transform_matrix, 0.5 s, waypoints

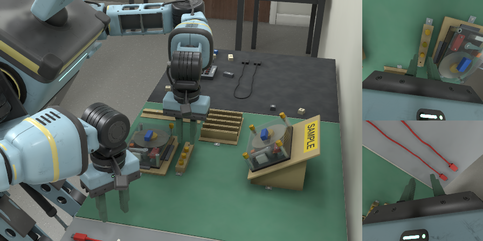R 390 -318 72, 0 0 -100, -65 -76 0, 39. L 469 11 57, 0 0 -100, -100 2 0, 23. Base. Camera 715 -1060 765, -20 83 -51, 97 23 0
right matrix: 0.761 -0.649 0.004 0.390 -0.649 -0.761 -0.001 -0.318 0.004 -0.002 -1.000 0.072; gripper: 0.039
left matrix: -0.021 -1.000 -0.003 0.469 -1.000 0.021 0.005 0.011 -0.005 0.003 -1.000 0.057; gripper: 0.023
base: 0.000 0.000 0.000

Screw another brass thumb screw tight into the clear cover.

left matrix: 0.005 -1.000 0.002 0.470 -1.000 -0.005 -0.002 0.010 0.002 -0.002 -1.000 0.030
